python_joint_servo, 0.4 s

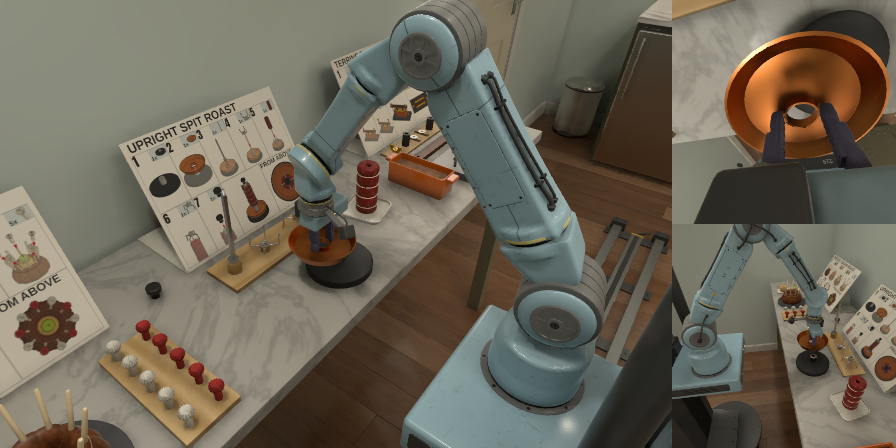R joints -11 30 -9 116 -1 40 -15, 506 33 103, 0 1 -100, 0 -100 -1, 36. Torso joints 536. Base. Camera 5 611 722, 49 -63 -60, -78 -62 1
arm.servo_j([-0.196, 0.522, -0.164, 2.028, -0.020, 0.705, -0.265])
arm.gripper.move(0.036)
torso.move(0.536)
base.move(0.000, 0.000, 0.000)

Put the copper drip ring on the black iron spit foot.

arm.servo_j([-0.077, 0.549, -0.151, 2.065, 0.004, 0.629, -0.358])
arm.gripper.move(0.026)
